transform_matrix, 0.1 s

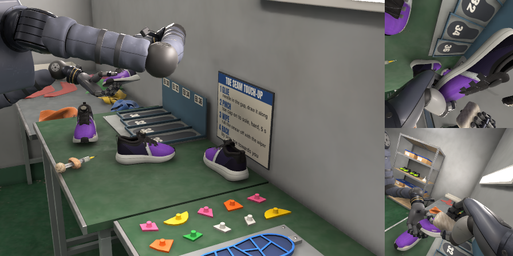R 499 -151 1194, -13 56 -82, 31 81 50, 32, tips 15 23 124, 21 70 125, 4 69 125, -13 69 122, -27 67 109. L 475 -94 1114, 42 -84 35, -8 34 94, 22, tips 15 -27 124, 20 -65 125, 4 -62 125, -12 -57 119, -28 -62 109. Base. Camera -666 -1238 1504, 77 54 -34, 57 -82 0
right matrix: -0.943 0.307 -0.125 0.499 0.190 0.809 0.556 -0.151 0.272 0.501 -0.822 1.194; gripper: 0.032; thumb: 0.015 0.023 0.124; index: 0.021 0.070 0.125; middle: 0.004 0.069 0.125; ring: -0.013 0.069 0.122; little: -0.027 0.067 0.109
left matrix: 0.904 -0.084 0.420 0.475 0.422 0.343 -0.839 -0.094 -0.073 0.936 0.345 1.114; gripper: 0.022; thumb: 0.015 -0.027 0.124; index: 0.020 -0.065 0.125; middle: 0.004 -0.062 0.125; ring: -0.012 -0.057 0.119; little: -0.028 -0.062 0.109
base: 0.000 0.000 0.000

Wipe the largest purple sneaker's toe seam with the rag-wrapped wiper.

right matrix: -0.946 0.289 -0.145 0.493 0.154 0.797 0.584 -0.141 0.285 0.530 -0.799 1.209; gripper: 0.017; thumb: 0.014 0.050 0.116; index: 0.020 0.055 0.121; middle: 0.004 0.061 0.123; ring: -0.012 0.064 0.120
left matrix: 0.904 -0.089 0.418 0.475 0.422 0.340 -0.840 -0.094 -0.067 0.936 0.345 1.114; gripper: 0.007; thumb: 0.011 -0.053 0.115; index: 0.020 -0.044 0.116; middle: 0.004 -0.054 0.121; ring: -0.012 -0.053 0.118
